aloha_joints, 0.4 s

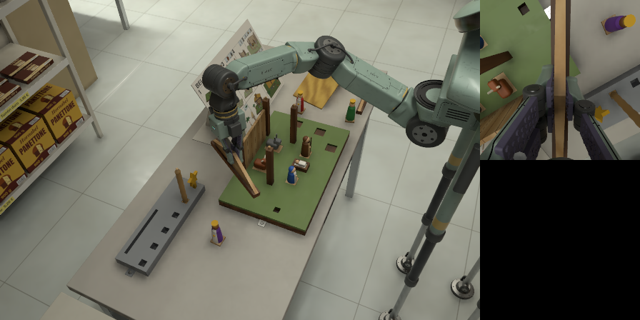R joints 3 116 -87 67 -59 100 99, 692 348 226, -11 9 -99, 52 85 2, 9. Torso joints 602. Base. Camera 247 1063 1142, 34 -58 -74, -89 -44 -7
[0.053, 2.017, -1.516, 1.161, -1.038, 1.748, 1.736, 0.08, 0.602, 0.000, 0.000, 0.000]

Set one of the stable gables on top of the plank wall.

[0.321, 2.050, -1.355, 1.277, -1.034, 1.778, 2.160, 0.00, 0.602, 0.000, 0.000, 0.000]
